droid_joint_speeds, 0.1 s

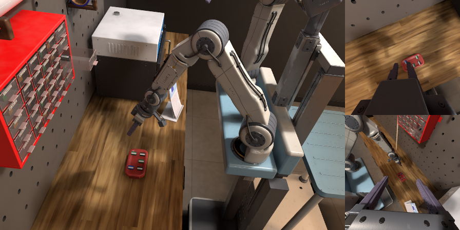R joints 59 -12 90 44 113 83, 508 -261 777, 42 54 -73, 79 -61 -1, 80. L joints -19 34 122 -6 1 6, 715 38 306, 37 -12 -92, -32 -95 0, 24. Torso joints 960. Camera 581 851 1129, -2 -75 -66, -99 -6 10

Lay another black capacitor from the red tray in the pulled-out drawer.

[0.00, 0.00, 0.00, 0.00, 0.00, 0.00, 0.00, -0.02, 0.14, 0.01, 0.73, -0.15, -0.70, 0.71, 0.000]
